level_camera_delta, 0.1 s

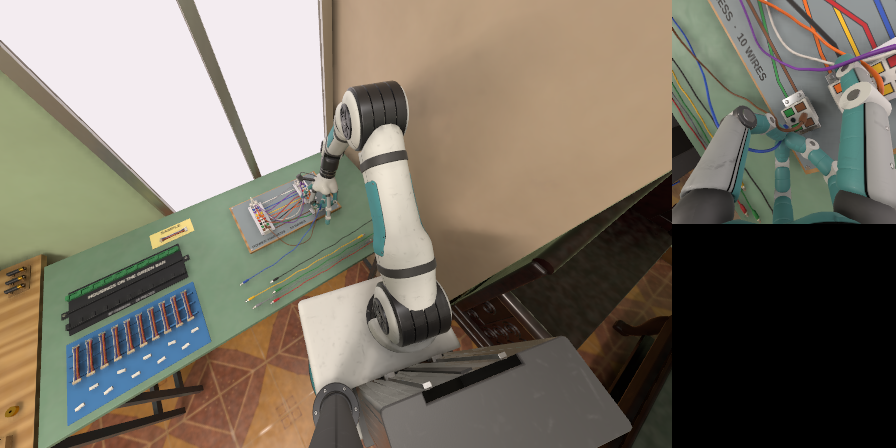R -62 780 564, -20 93 -29, 78 34 53, 3, tips 0 -10 133, 89 -29 145, 6 7 133, -7 6 133, -90 -29 145. Base. Camera 832, 0 85 52, 100 0 0

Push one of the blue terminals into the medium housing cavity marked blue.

R503487496502500499497t500504497i505499498m497498498r504498498l496499498 B500500500
